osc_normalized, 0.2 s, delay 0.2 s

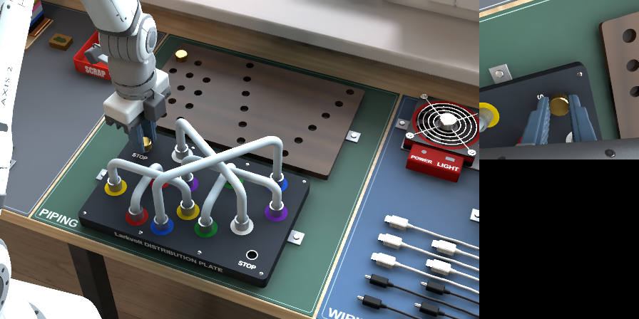R 532 -10 31, 0 0 -100, 96 -29 0, 21. Camera -251 -409 939, 64 19 -74, 27 -96 -1

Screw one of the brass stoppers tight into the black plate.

[0.000, 0.000, 0.000, -0.006, 0.008, -0.651, 1.00]
